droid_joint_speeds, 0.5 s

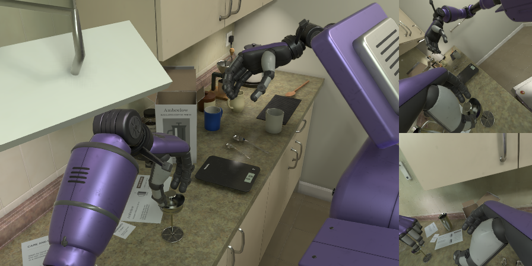R joints 91 76 -63 124 106 -50 61, 636 -259 331, -9 78 -62, 99 11 0, 73, tips 26 32 218, 37 131 219, 7 131 219, -22 132 213, -48 136 191. L joints 78 46 -50 116 102 -81 -17, 606 177 175, 4 -5 -100, -9 99 -5, 55, tips 27 -41 217, 41 -121 219, 11 -122 219, -17 -70 116, -37 -68 105. Torso joints 401. Camera 32 824 875, 51 -70 -50, -80 -59 1

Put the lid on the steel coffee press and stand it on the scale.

[0.00, 0.00, 0.00, 0.00, 0.00, 0.00, 0.00, 0.57, 0.000, 0.000, 0.000, 0.000, 0.000, 0.000, 0.000, 0.000, 0.000, 0.000, 0.000, 0.000, 0.000, 0.000, 0.000, 0.00, 0.00, 0.00, 0.00, 0.00, 0.00, 0.00, 0.76, 0.002, -0.024, 0.000, -0.001, 0.023, 0.001, -0.001, 0.025, 0.001, 0.000, 0.000, -0.003, 0.000, 0.000, -0.002, 0.000]
